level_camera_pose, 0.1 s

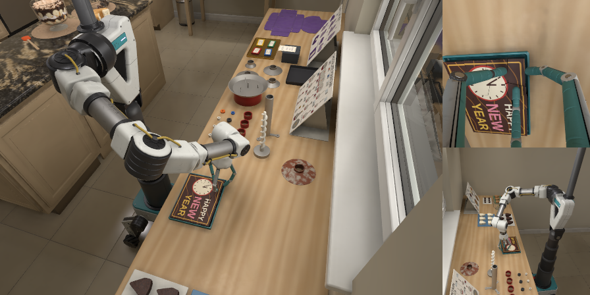R -61 972 711, -13 99 -3, 63 7 -77, 39, tips 0 -27 200, 22 13 200, -22 12 200. Base. Camera 1002, -4 72 69, 100 5 0
R485743428487599497563507423039t500500500i500500500m500500500 B500500500

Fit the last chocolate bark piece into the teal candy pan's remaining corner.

R485741427491600498563504423051t500491500i508504500m492505500
